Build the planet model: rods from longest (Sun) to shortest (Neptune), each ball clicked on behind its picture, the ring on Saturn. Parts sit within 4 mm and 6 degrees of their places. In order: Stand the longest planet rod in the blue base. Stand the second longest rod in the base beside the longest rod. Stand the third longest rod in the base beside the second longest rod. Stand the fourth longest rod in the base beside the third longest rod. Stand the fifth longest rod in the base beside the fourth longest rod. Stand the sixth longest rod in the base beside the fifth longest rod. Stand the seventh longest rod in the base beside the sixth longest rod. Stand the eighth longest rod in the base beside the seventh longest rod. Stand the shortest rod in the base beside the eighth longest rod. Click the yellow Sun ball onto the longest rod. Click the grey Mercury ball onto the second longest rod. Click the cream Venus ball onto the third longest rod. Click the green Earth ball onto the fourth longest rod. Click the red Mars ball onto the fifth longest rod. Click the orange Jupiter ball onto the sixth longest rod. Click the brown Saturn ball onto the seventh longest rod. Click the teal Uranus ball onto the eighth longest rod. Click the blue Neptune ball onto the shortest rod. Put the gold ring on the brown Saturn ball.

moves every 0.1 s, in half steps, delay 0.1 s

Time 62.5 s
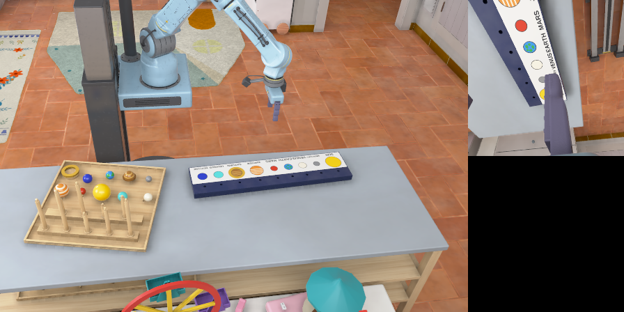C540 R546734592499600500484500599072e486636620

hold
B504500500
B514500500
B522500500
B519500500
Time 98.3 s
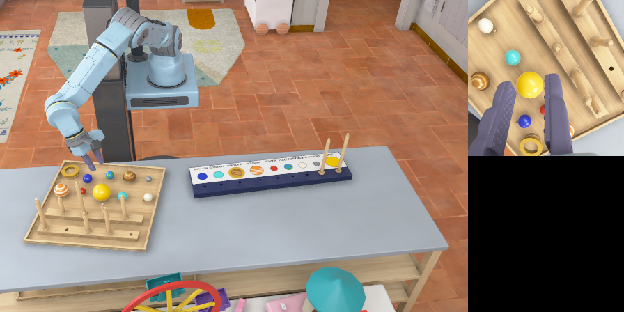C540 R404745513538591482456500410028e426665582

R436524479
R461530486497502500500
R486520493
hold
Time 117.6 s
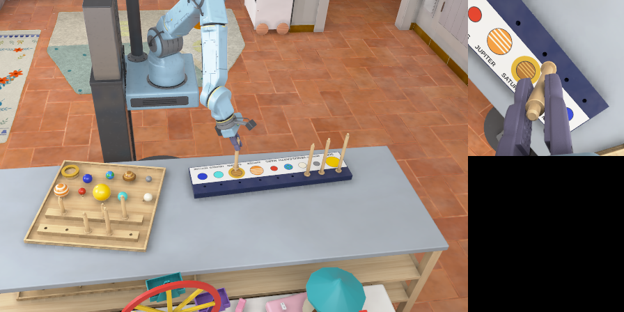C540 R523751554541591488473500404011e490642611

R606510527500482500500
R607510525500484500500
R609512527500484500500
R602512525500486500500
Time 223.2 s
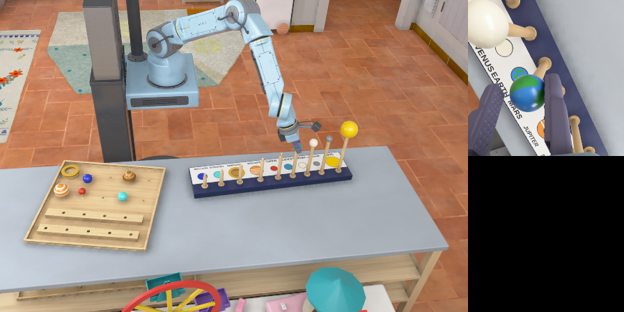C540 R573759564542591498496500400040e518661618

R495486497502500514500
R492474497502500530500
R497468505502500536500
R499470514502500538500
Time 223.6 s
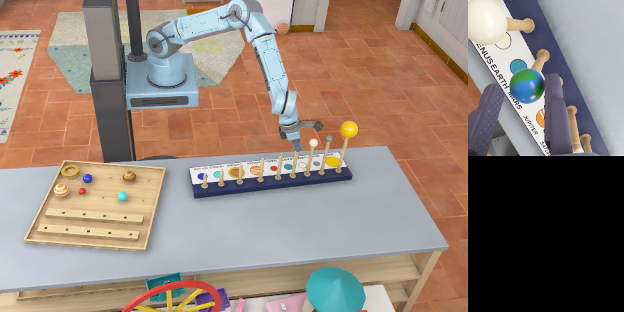C540 R572755563528596499496500400040e523663624

R500482524500500537500
R501498528501500534500
R502512520501500523500
R501522507
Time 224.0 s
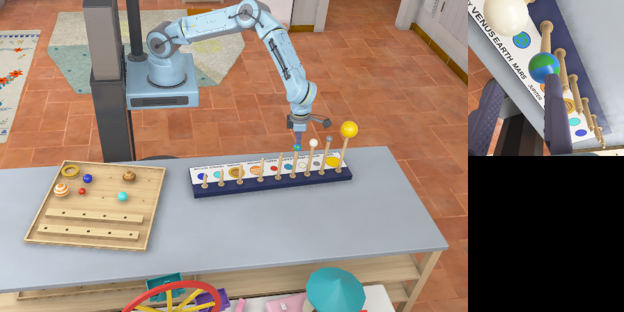C540 R572753568503600500496500400040e530669631

R500530500
R498536501
R498540501
R500538503
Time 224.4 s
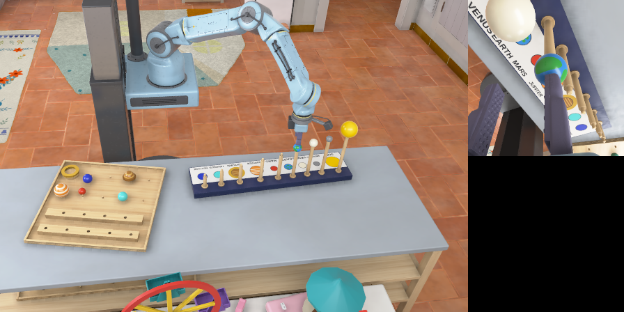C540 R572754568502600499496499400040e530670631

R498516504
R498496504
R500492500
R500492500
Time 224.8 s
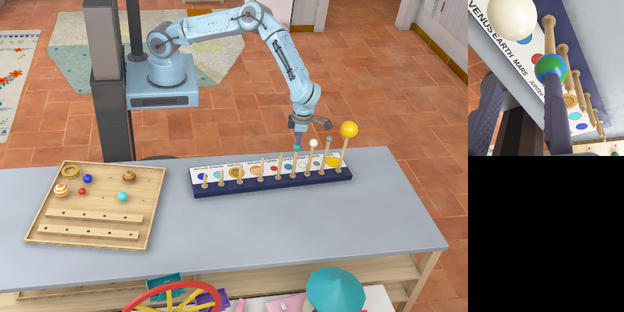C540 R572754569501600500496500400040e530669631

hold
hold
R502492499498500486500
R500484497498500470500
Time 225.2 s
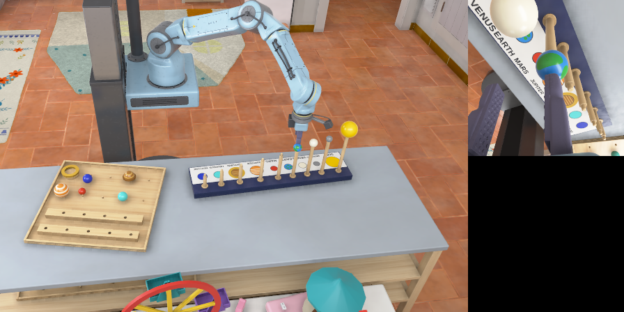C540 R572753569503600500496500400040e529667631

R483472496498500464500
R462472493498500464500
R433484487498502464500
R409498484499504466500
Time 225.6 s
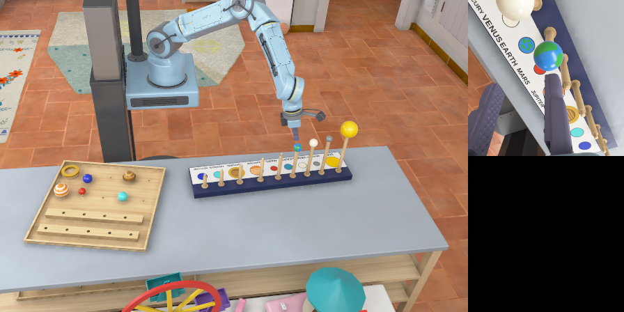C540 R568748568526597498496500400040e520656629

R396510482499508477500
R395516483499512490500
R395518486500514497500
R396518485500516500500e444482469
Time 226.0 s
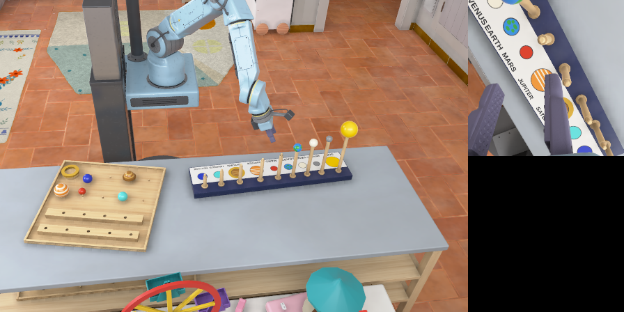C540 R544750564542590495488500401040e500643617

R393518485501516502500
R392518483501514502500
R395518483501514502500
R396518485500514500500
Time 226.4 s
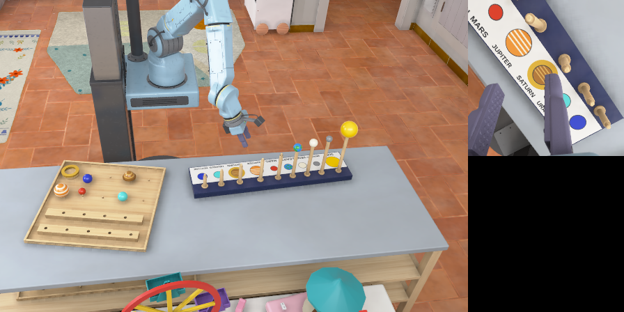C540 R523753561541591491478500402040e490641612

R392518483500516500500
R392518483500516500500
R395520486500514500500
R393518485501514502500e442506471
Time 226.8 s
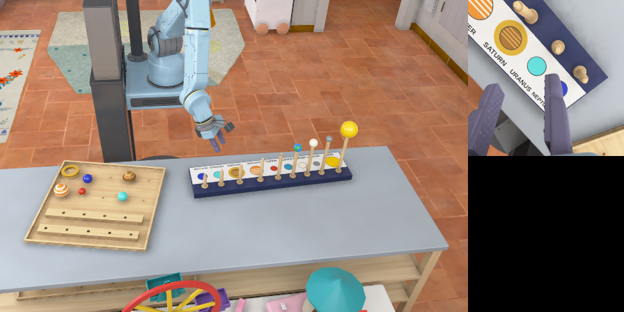C540 R500757557540591486467500406040e479641605

R392518483501514502500
R395518483500514500500
R395518486500514500500
R395518486500514500500
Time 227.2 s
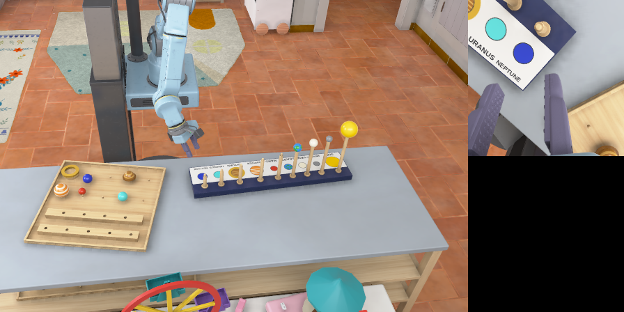C540 R477761553538591482457500410040e467642599

R396518485500516500500
R395518483500516500500
R395518486500514500500
R390518484500514500500e435522477
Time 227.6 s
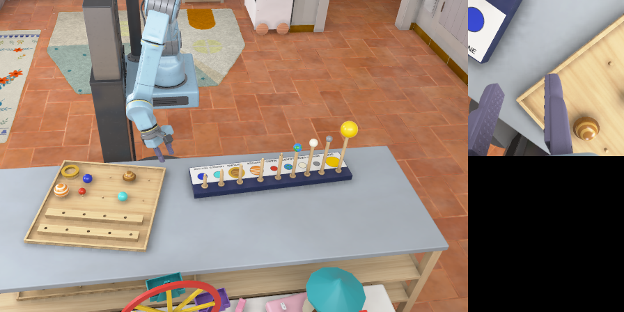C540 R451766549536591477446500416040e452648592

R396518485500514500500e437522480
R396516485500514500500e442526482
R393518485501514502500e443528484
R390518484501516502500
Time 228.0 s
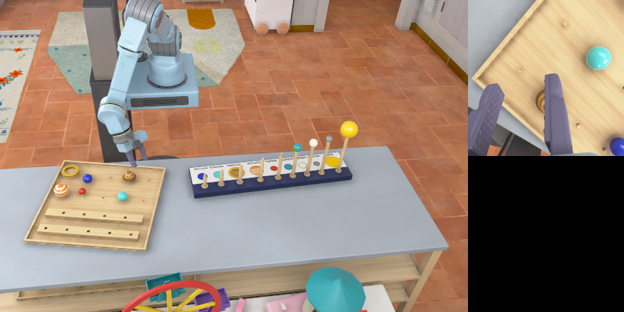C540 R431769546534590474439500421040e441652588

R393518485500516500500
R393518485498516501500
R396516485498514501500
R396518485500514500500
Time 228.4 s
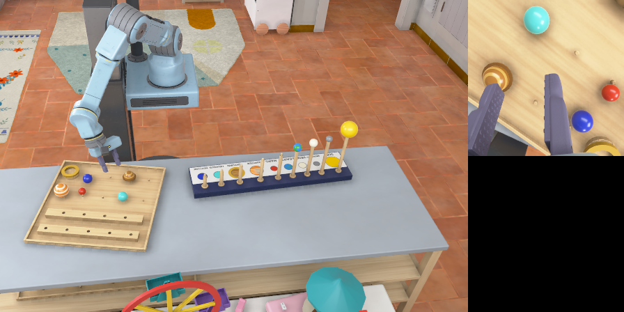C540 R408773543530591471430500429040e429659585

R400522487500514500500
R413528486500512500500
R438534488500510500500
R462536491498508501500
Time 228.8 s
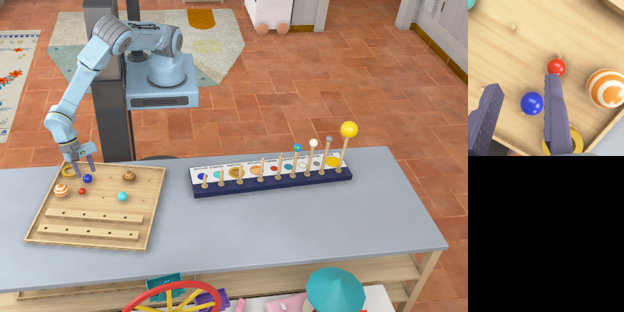C540 R386778539527591468423501436040e417669583

R486522496
R496508498500502500500
hold
hold
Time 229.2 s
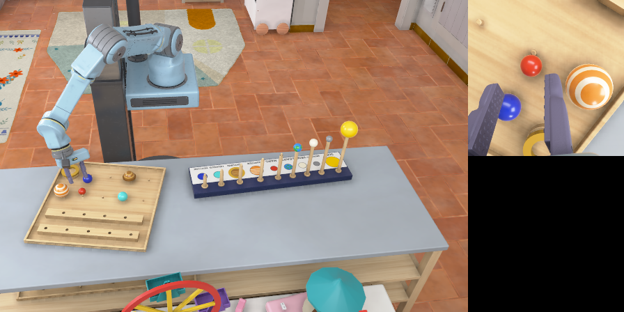C540 R381783538526591467421500439040e414674581

R509524495
R516548488
R514552488
R506542495
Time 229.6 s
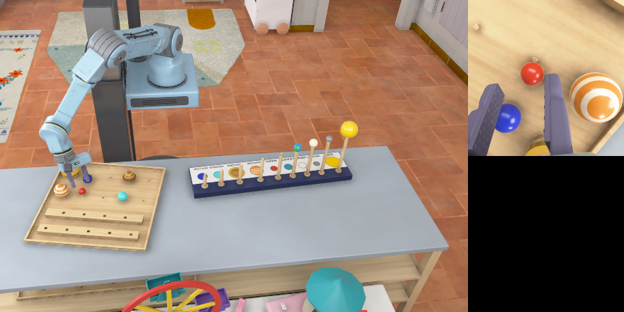C540 R383790536526591467421501439040e414680579

R504528502
R507516505
R507506505
hold
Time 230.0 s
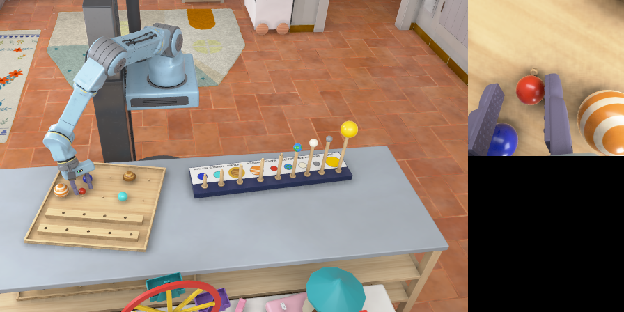C540 R385795537526591467420500439040e414683578

R500500500
R498500501500500500460
hold
R500500500
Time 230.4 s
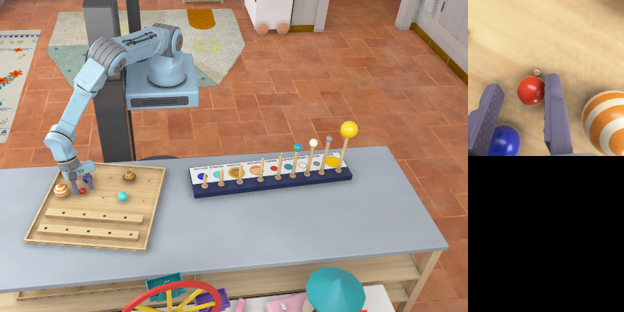C540 R385795537526591467421500439038e414683578

hold
hold
hold
hold
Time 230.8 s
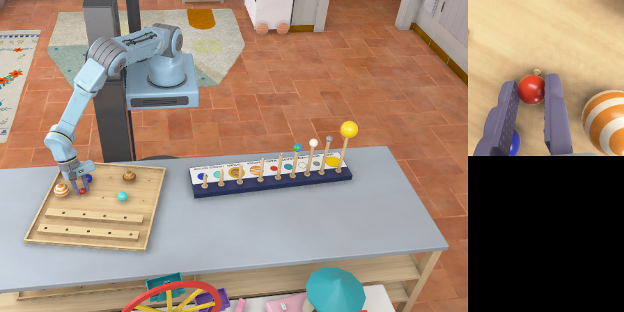C540 R385795537526591467420500439024e414683578

hold
R500482500
R506462500
R527448503500498500500
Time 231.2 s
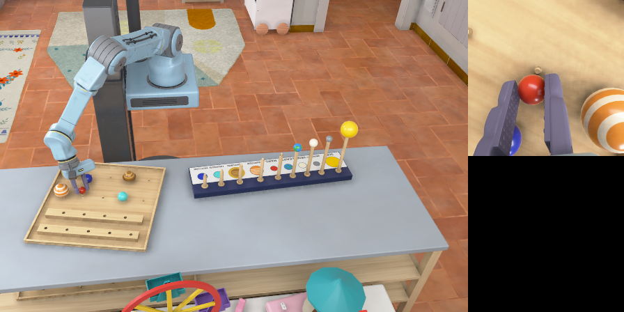C540 R385791537526591467421500439024e415680579

R556448506500494500500
R583456510500492500500
R597468513500490500500e550446512
R601476512500488500500
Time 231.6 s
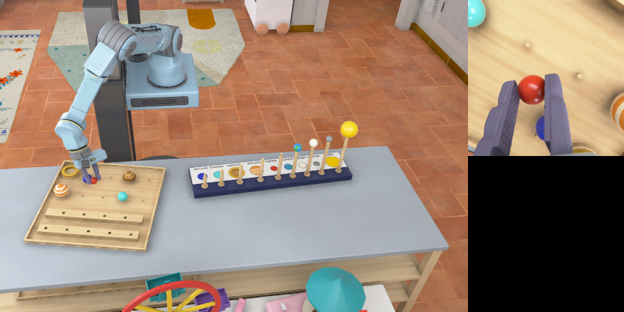C540 R402782539527591468424500435024e425667581

R603478514500486500500
R608480514500486500500
R605480514500486500500
R605480514502484499500
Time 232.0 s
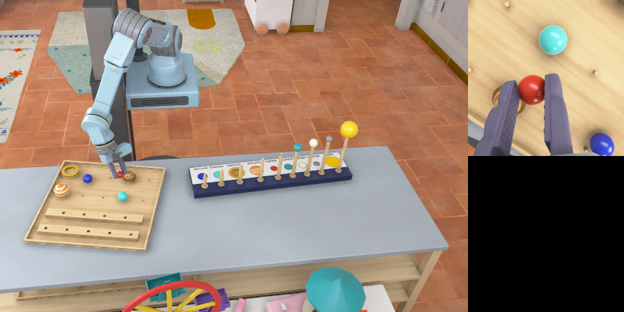C540 R424777542530591471431500427024e438659584

R605478514500482500500
R605478514500482500500
R605480514500482500500e553472520
R608480514502482499500
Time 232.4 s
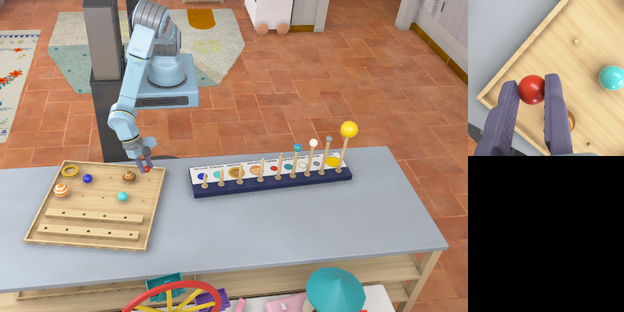C540 R445773545534591475440500420024e448654586

R603480514500482500500
R605480514500480500500
R605478514500480500500
R607478515502480499500
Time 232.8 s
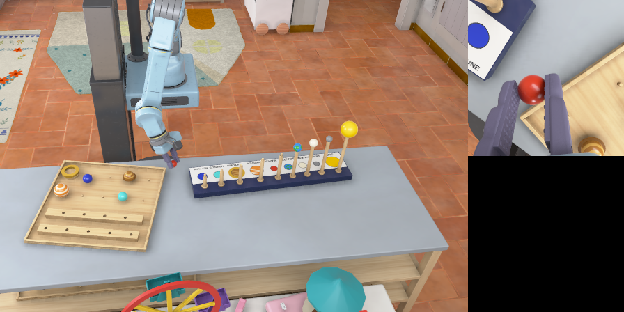C540 R470768549537591481454500411024e463648593

R607480515500480500500
R605478514500482500500e549488526
R605478514500482500500
R605478514499482498500
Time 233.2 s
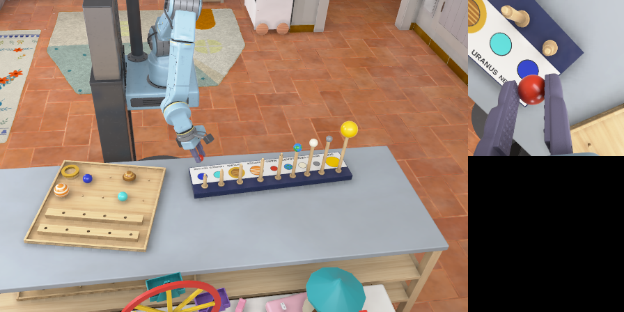C540 R490764552539591486466500406024e472646597

R605480514499482498500
R605480514500482500500
R605480514500484500500
R603480514500486500500
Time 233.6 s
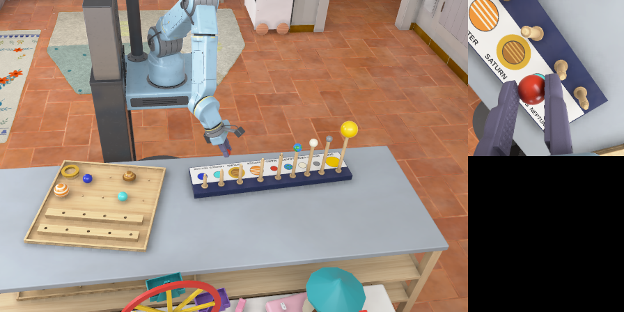C540 R516759556541591491480500402024e488645606

R604478515500486500500
R604478515500486500500
R605480514499488498500
R598488512499490498500
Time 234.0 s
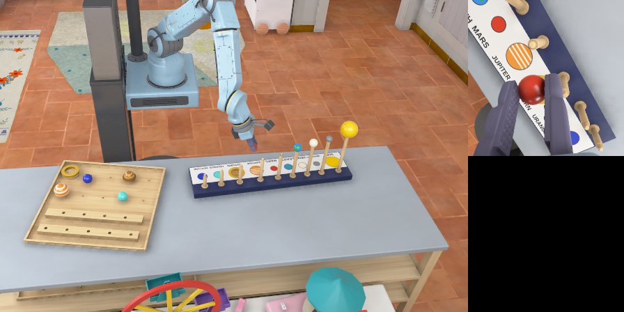C540 R536755559542591495489500401024e497646611

R591494513500492500500
R572508509500494500500
R546520504
R521516500502498499500
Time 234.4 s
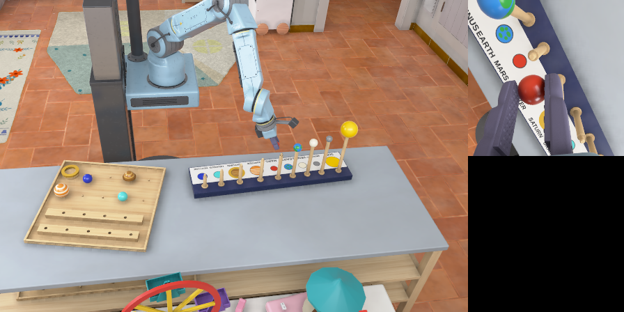C540 R554755561542591497495500400024e507651616

R506506500
hold
hold
hold
R511508501
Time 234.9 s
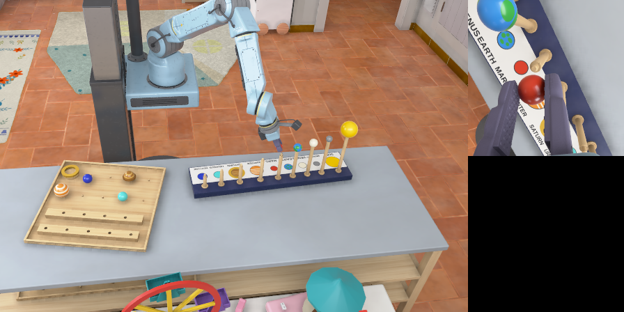C540 R556756561542591498495500400024e509654615

R523518501
R517522501
R506518500
R500518500
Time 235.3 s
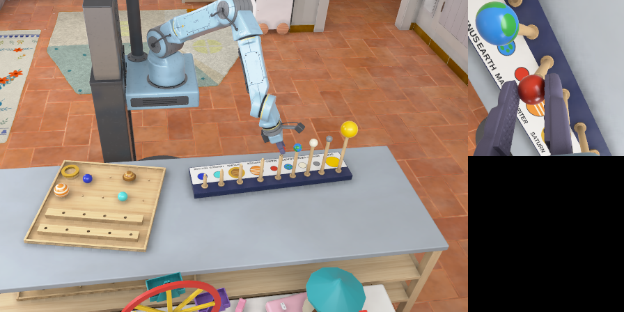C540 R559760561542591498495500400024e511657614

R500520500
R500514500
hold
hold
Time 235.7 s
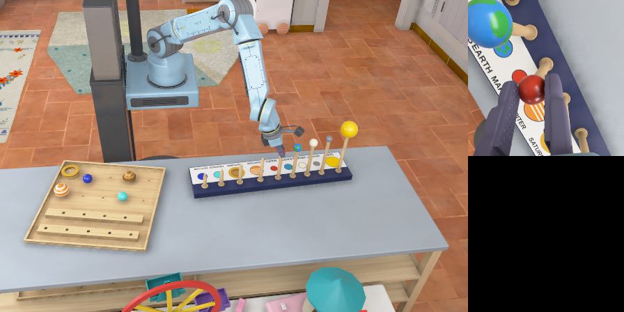C540 R559763561542591498495500400024e512658613

R500502500500500500510
hold
hold
hold
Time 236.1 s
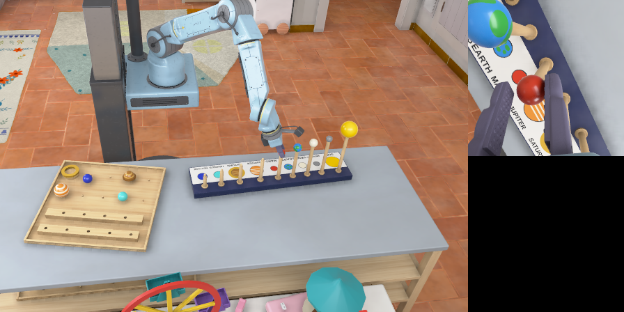C540 R559763561542591498495500400034e512659613

R499498498500500503500
R497488497500500516500
R495478497501500528500
R498474504502500536500
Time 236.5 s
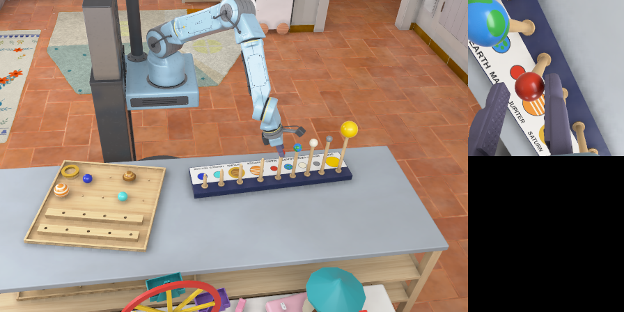C540 R558761561532595499495500400034e516659618

R499476511502500538500
R501484523502500538500
R503498527501500534500
R502512517500500521500
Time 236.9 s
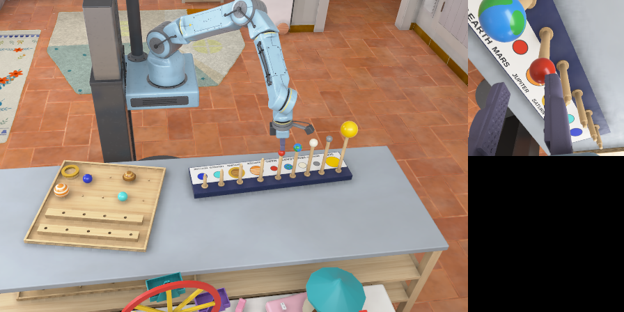C540 R558757565505600500495500400034e526664628

R501522507
R499528498
R500532500
R500536503
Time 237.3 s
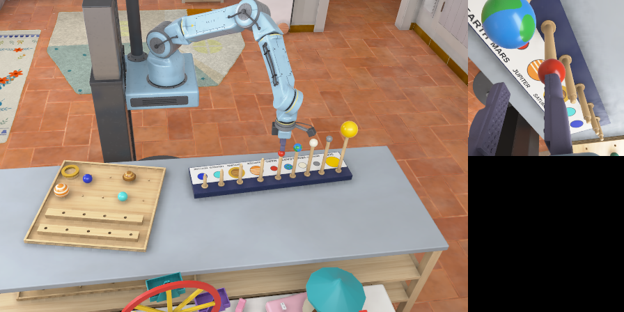C540 R558759565502600499495499400034e528666629

hold
R498514504
R500494503
R498490501
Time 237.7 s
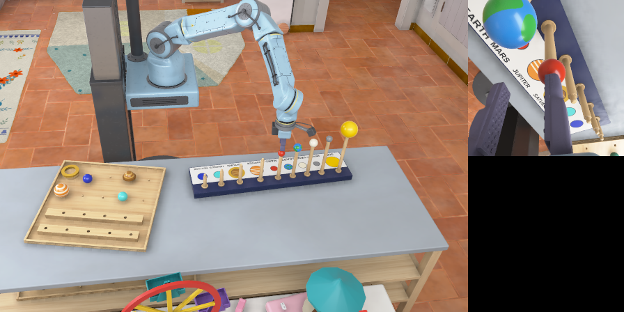C540 R558759566502600499495499400034e528666629

hold
R500498500
hold
hold
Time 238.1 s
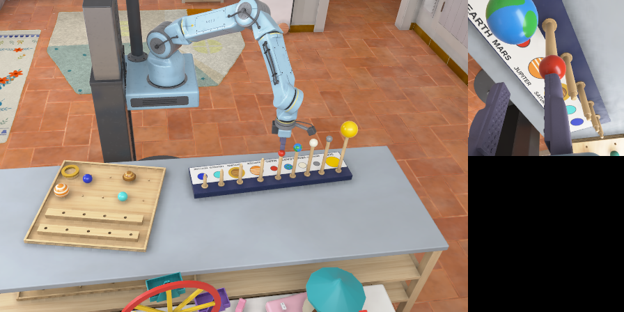C540 R558758566502600500495500400034e527665629

hold
R503492500500500484500
R502482499499500472528e459454480
R482472495498500464500
R461472489498500464500
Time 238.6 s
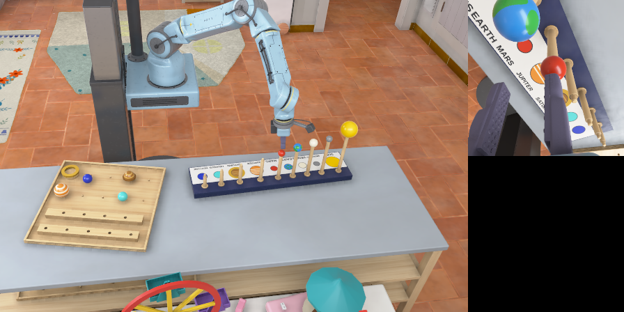C540 R558756566512599499495500400034e523661627

R433480484498500464500
R413494483498502467500
R398504481499502477500
R393512482499502490500
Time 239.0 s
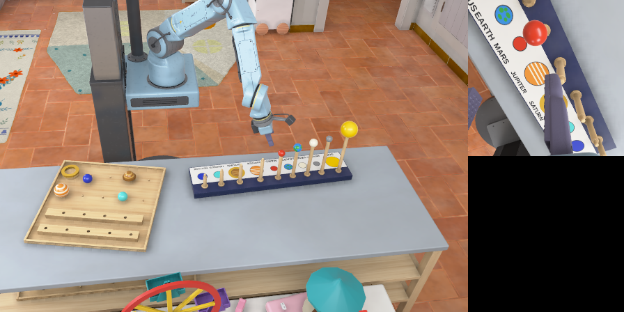C540 R543752562540592497494499400062e499646614

R393516482
R392514480503502500500
R391514482503504500500
R393514482500504500500
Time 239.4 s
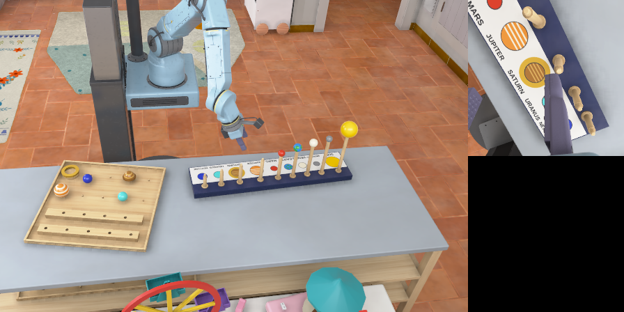C540 R519755558542591497493500400062e486644606

R393514482
R395514481500502500500
R392514480501504502500
R393512482
